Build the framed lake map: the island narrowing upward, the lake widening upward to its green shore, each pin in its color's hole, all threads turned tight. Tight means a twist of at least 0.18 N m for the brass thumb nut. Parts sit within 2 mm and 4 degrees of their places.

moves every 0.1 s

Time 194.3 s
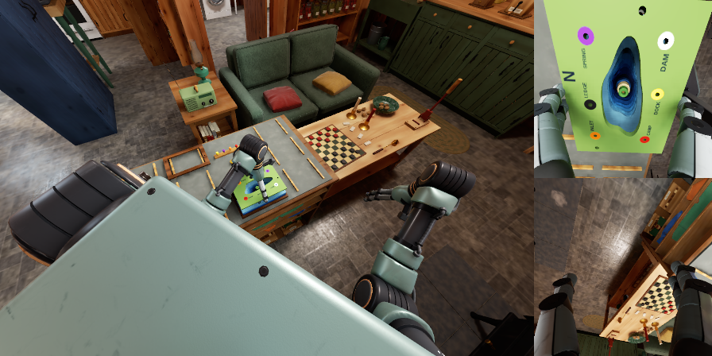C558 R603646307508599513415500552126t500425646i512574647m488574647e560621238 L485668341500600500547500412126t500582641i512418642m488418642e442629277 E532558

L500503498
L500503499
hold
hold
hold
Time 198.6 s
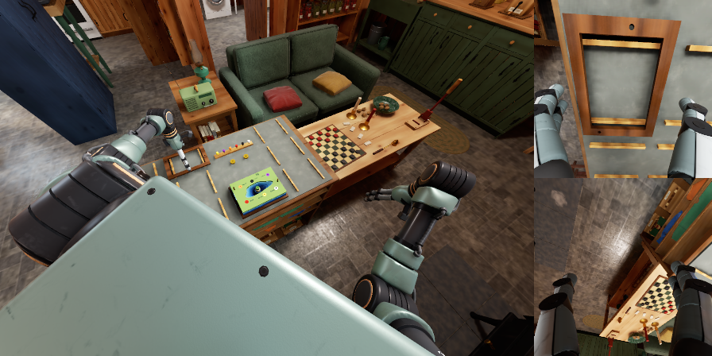C559 R603646307508599513415500552126t500425646i512574647m488574647e560621237 L393675384500600499547499412126t500586639i512415640m488415640e398593308 E532558

L494510501
L499506499
L501502499
hold
hold
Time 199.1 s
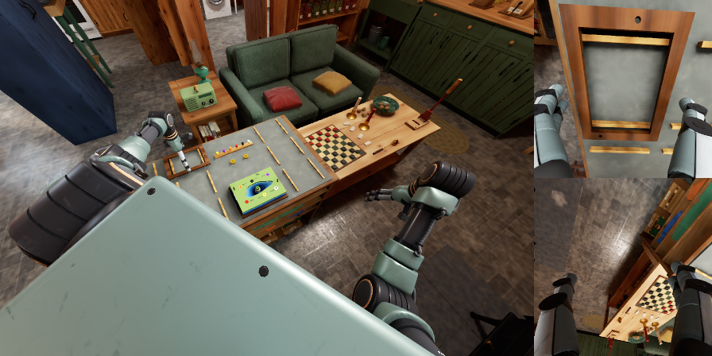C559 R603646307508599513415500552126t500425646i512574647m488574647e560621238 L392678385500600500547500412126t500586639i512415640m488415640e401595310 E532558

hold
hold
hold
L501497498
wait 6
L500502498
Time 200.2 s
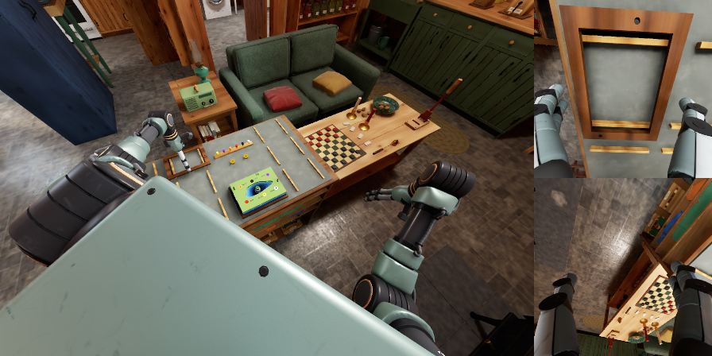C559 R603646307508599513415500552126t500425646i512574647m488574647e560621238 L392678385500600500547500412126t500586639i512415640m488415640e400594309 E532558

L499505498
L499508498
L500509499
L501509499
L501507499
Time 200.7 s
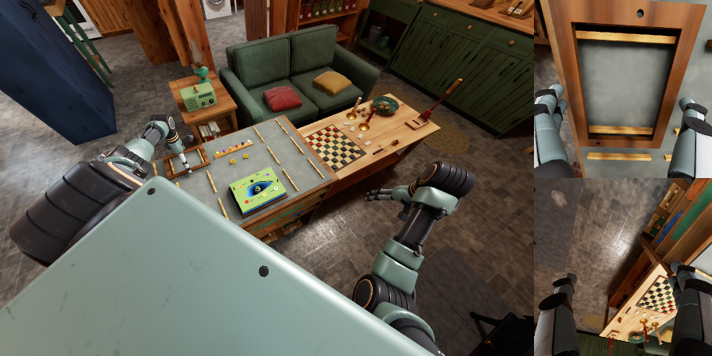C559 R603646307508599513415500552126t500425646i512574647m488574647e560621238 L392682385500600499547500412126t500586639i512415640m488415640e404596311 E532558

L501504498
L500503498
hold
hold
hold
Lt500494504i500503503m500504503
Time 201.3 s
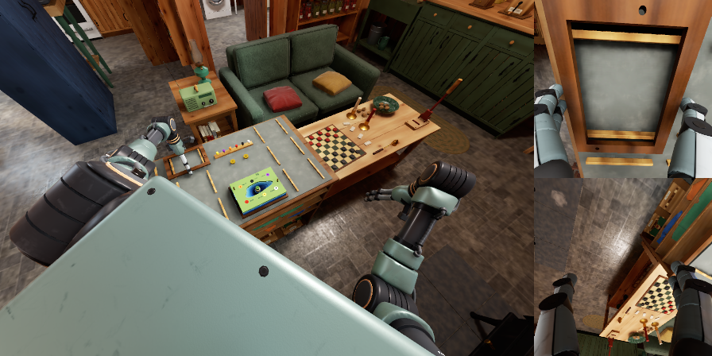C559 R603646307508599513415500552126t500425646i512574647m488574647e560621238 L392684385500600500547500412126t500586639i512415640m488415640e405597311 E532558

hold
Li500504503m500504503
Lt500498501i500502501m500501501
Lt500495502i500504501m500504501
Lt500491504i500506503m500507503
Lt500489504i500508503m500508503
hold
Lt500490504
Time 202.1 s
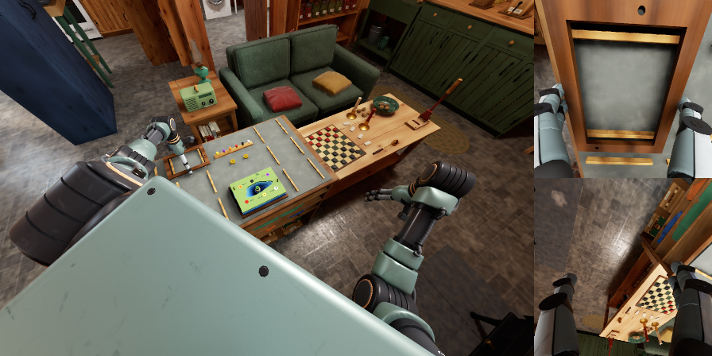C558 R603646307508599513415500552126t500425646i512574647m488574647e560621238 L392684385500600500547500412126t500582641i512418642m488418642e405597311 E532558

L500498498
L501497498
L500496498
L501493499
L501491499
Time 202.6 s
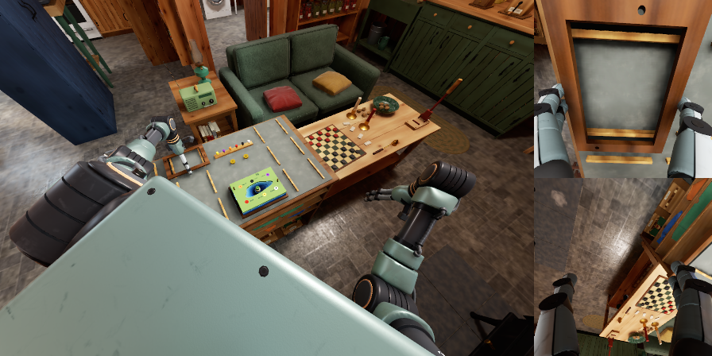C559 R603646307508599513415500552126t500425646i512574647m488574647e560621238 L392683385499600500547500412126t500582641i512418641m488418642e404597311 E532558

L504485497
L510478494
L519470490
L530466484
L539468479
